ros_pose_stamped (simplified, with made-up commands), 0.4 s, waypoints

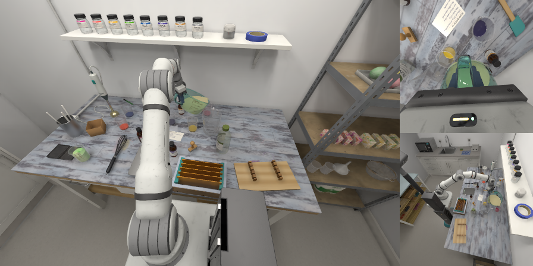R 133 -710 209, -10 -9 -99, 66 -76 0, 23. Base. Head -84 47. Camera -68 68 757, 7 -68 -73, -99 -11 0
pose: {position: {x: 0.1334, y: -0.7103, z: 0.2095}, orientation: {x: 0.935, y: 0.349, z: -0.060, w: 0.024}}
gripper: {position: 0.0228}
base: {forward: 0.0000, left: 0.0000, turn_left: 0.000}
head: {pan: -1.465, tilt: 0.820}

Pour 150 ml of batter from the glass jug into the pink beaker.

pose: {position: {x: 0.1305, y: -0.7103, z: 0.2188}, orientation: {x: 0.933, y: 0.349, z: -0.080, w: 0.033}}
gripper: {position: 0.0000}
base: {forward: 0.0002, left: -0.0001, turn_left: 0.001}
